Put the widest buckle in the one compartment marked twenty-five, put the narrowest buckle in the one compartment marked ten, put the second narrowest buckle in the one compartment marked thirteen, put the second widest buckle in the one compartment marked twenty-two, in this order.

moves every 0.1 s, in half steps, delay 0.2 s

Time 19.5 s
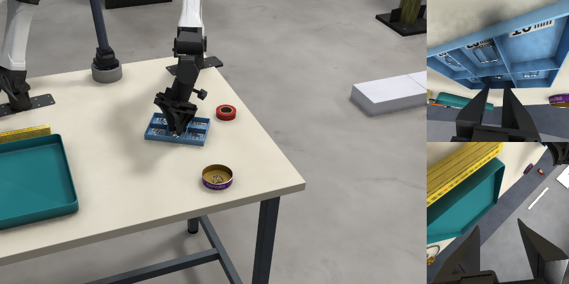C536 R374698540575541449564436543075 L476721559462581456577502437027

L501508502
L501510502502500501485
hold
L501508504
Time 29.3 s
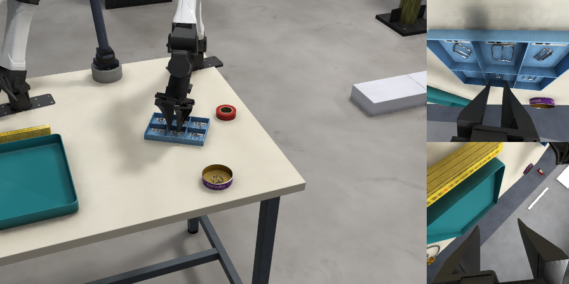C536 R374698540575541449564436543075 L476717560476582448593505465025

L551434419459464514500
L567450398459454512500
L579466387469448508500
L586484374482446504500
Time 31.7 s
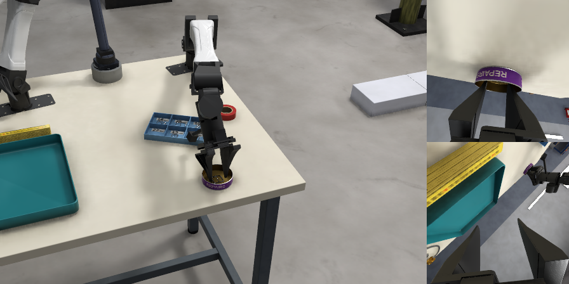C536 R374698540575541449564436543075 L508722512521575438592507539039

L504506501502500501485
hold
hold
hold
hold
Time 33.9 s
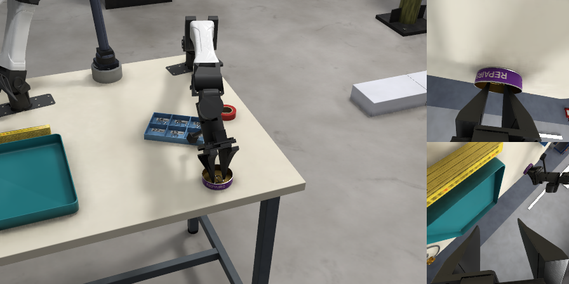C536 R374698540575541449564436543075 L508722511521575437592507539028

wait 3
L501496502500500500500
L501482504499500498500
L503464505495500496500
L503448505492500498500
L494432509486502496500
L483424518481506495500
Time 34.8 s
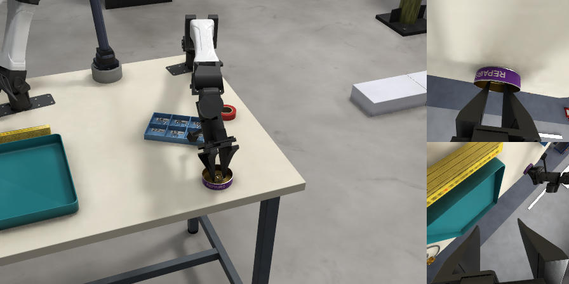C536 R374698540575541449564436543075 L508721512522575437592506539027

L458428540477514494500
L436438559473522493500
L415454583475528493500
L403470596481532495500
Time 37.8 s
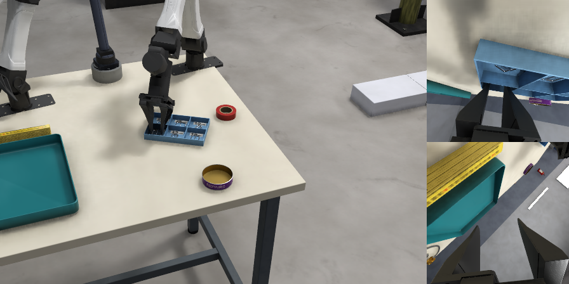C536 R374698540575541449564436543075 L461722562485573434599507485027

hold
L499508504
L501502504
L499488504
L499472504
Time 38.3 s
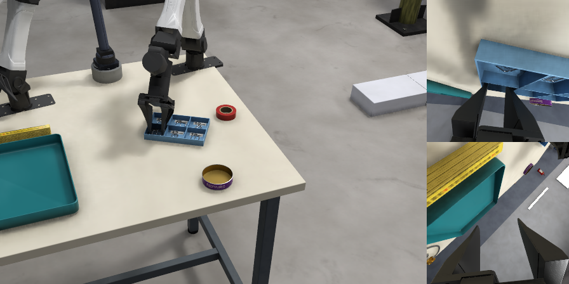C536 R374698540575541449564436543075 L462722562485573434599507485034

L499454502
L497442503496500501500
L502440509493500502500
L507434529489500503540
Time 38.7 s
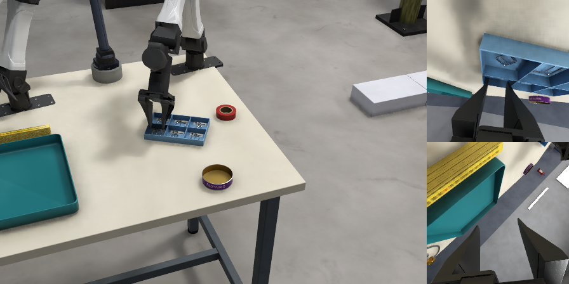C536 R374698540575541449564436543075 L461718563485575435599507485034

L512418553482502504500
L517410573478500504500
L519410582476500506500
L520430572480500505500
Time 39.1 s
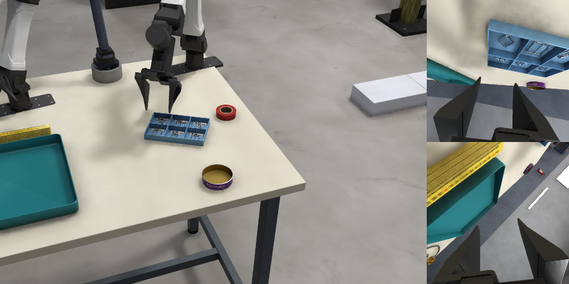C536 R374698540575541449564436543075 L463704569483568429598507484074

L512460555487502503500
L508486533494500500500
hold
L504500507500500500500
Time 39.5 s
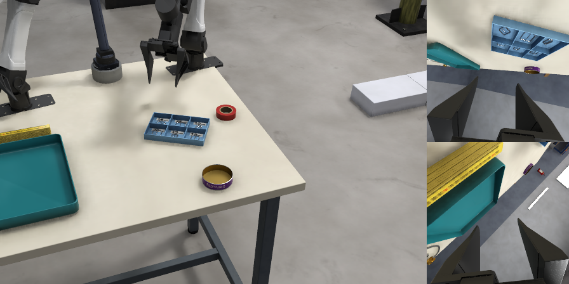C536 R374698540575541449564436543075 L466691580481558420598508483074

hold
hold
hold
hold
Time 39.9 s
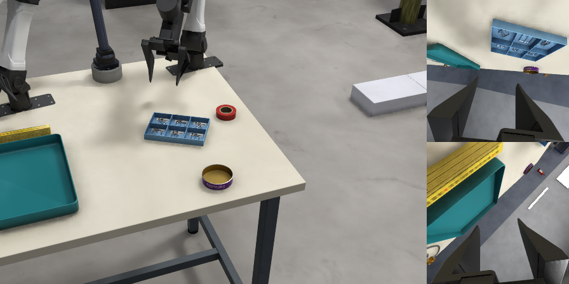C536 R374698540575541449564436543075 L467691581482557420598508483074

hold
hold
hold
hold
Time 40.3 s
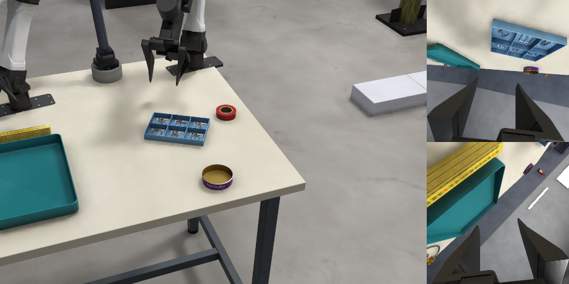C536 R374698540575541449564436543075 L467691581482557420598508483074

hold
hold
hold
hold
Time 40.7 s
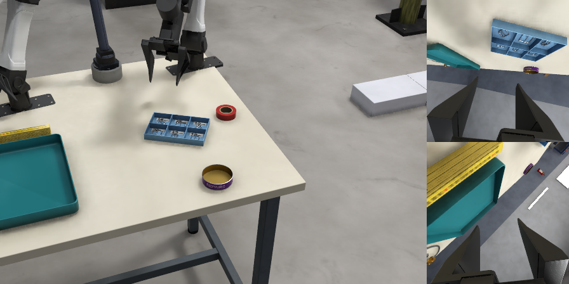C536 R374698540575541449564436543075 L467691581482557420598508483074

done
